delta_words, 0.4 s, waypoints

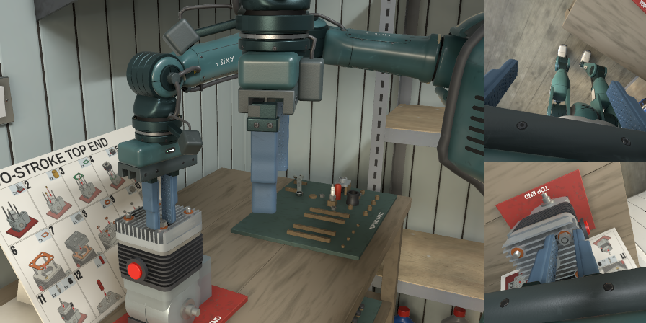R -121 297 692, -1 100 0, -62 -1 -79, 21. L 28 158 465, 0 100 0, 17 0 99, 110. Base. Camera 516, 0 29 96, 100 0 0

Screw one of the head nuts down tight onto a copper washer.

R right 1 near 1 ccw 37 close 21 L right 0 B500500500
